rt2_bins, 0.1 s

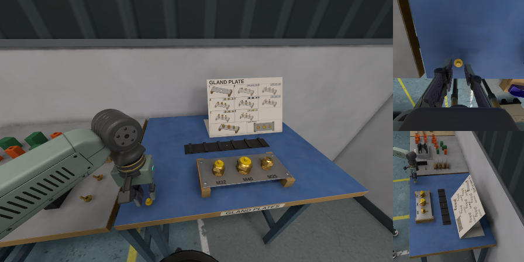R 472 114 930, 0 0 -100, 0 -100 0, 26. Base. Camera 243 -11 1323, 81 -11 -58, -13 -99 0

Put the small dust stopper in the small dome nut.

0 128 128 125 128 128 128 200 128 128 128
